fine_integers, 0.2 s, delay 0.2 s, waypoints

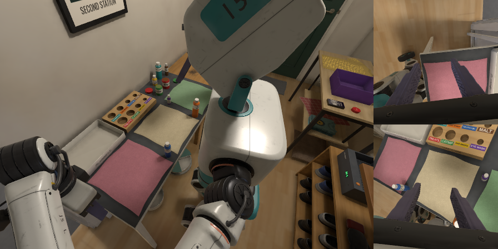R 310 -265 272, 37 39 -85, 8 -92 -38, 63. L 389 330 228, 0 0 -100, 98 -18 0, 63. Base. Camera 132 396 728, 13 -65 -75, -97 -25 5
30980,-26548,27239,-26859,-62,-5320,6296,38929,32991,22826,24079,20168,-31,6312,0,0,0

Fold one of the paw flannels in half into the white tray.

35329,-23372,26239,-24610,-1324,-4180,6296,39010,32919,22810,24259,20008,55,6312,-13,3,2
